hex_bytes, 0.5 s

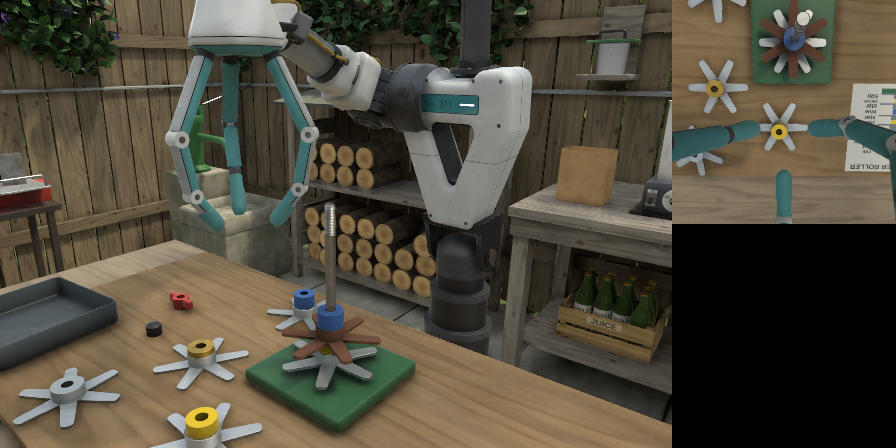R -89 131 467, -1 100 0, 33 0 -94, 50, tips 0 -31 199, 27 16 200, -27 16 199. Base. Camera 376, 0 29 96, 100 1 0

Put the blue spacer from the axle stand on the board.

C1D6597D5800800800B69800800800800800800800800800800800800
